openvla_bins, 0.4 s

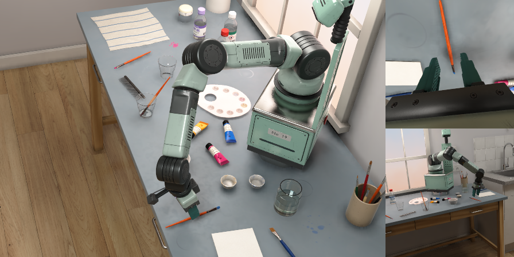R -7 241 1792, 21 58 79, -50 -63 60, 40. Camera 2253, 7 -73 -68

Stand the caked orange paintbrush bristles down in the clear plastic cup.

126 143 145 126 133 129 109
